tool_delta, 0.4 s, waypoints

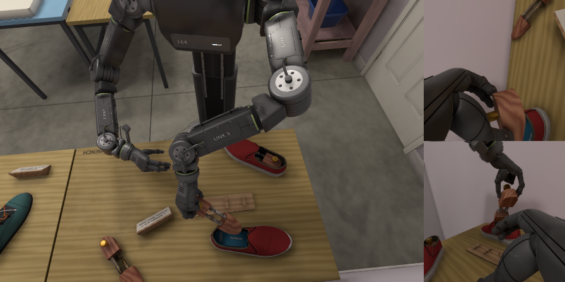R -201 765 366, 84 50 21, 42 -33 -85, 70, tips 12 -2 104, 20 81 105, 5 81 105, -8 34 55, -18 33 50. L -74 703 182, 41 90 -12, 47 -10 88, 41, tips 12 -11 105, 20 -65 105, 5 -64 105, -8 -36 47, -18 -35 43. Base. Camera 918, -3 87 50, 100 4 0

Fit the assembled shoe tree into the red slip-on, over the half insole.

R500500500500500500499t500500500i501501500m500500500r500499499l500500500 L492436505491506453486t503464489i497521494m499518494r500501501l500500500 B500500500
